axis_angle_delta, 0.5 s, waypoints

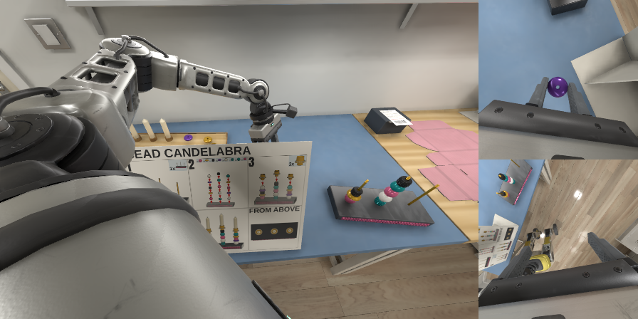R 346 -312 523, 0 0 -100, 0 -100 0, 110. L 463 250 110, 7 -41 -91, -99 -16 0, 38. Base. Head 44 48. Camera 97 55 518, 48 47 -74, 70 -72 0

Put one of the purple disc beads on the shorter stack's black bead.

right position: 0.0 0.0 0.0
left position: 6.2 -17.4 4.4; rotation: -0.01 0.03 -1.00 8.5; gripper: 2.8
base: 0.0 0.0 0.0
head: -0.1 0.0
